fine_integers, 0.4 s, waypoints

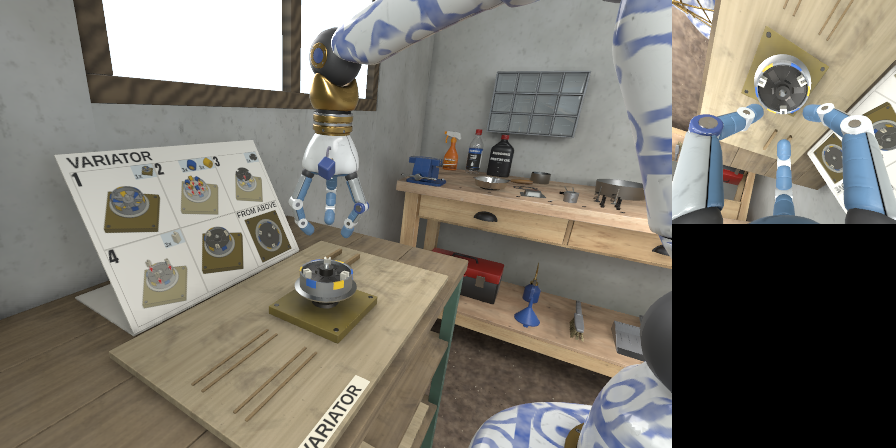R 511 -90 168, 4 -5 -100, 100 -2 4, 51, tips 0 -35 147, 29 17 147, -28 16 146. Base. Camera 218 374 356, 49 -81 -32, -85 -53 5
51146,-8998,16843,22016,21557,-70,5060,0,-3508,14677,2861,1655,14657,-2757,1582,14632,0,0,0

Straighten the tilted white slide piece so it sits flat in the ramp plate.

50600,-7998,18131,22458,21988,-8,6009,0,-3856,14669,3295,1906,14647,-3269,1880,14613,-4,-16,0
